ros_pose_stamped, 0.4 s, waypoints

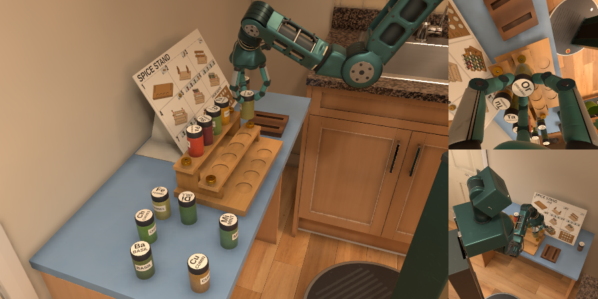R 419 283 184, 1 -1 -100, -98 21 -1, 36, tips 0 -26 153, 22 13 152, -23 13 153. Base. Camera -411 803 680, 72 -38 -57, -49 -87 -3
pose: {position: {x: 0.4187, y: 0.2835, z: 0.1842}, orientation: {x: -0.627, y: 0.779, z: -0.005, w: 0.002}}
gripper: {position: 0.0363}
thumb: {thumb_x: 0.0000, thumb_y: -0.0264, thumb_z: 0.1526}
index: {index_x: 0.0225, index_y: 0.0130, index_z: 0.1520}
middle: {middle_x: -0.0234, middle_y: 0.0135, middle_z: 0.1526}
base: {forward: 0.0000, left: 0.0000, turn_left: 0.000}

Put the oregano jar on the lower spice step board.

pose: {position: {x: 0.3964, y: 0.3103, z: 0.1559}, orientation: {x: -0.627, y: 0.779, z: -0.003, w: -0.001}}
gripper: {position: 0.0214}
thumb: {thumb_x: 0.0000, thumb_y: -0.0142, thumb_z: 0.1481}
index: {index_x: 0.0093, index_y: 0.0055, index_z: 0.1458}
middle: {middle_x: -0.0091, middle_y: 0.0049, middle_z: 0.1463}
base: {forward: 0.0001, left: 0.0000, turn_left: 0.000}
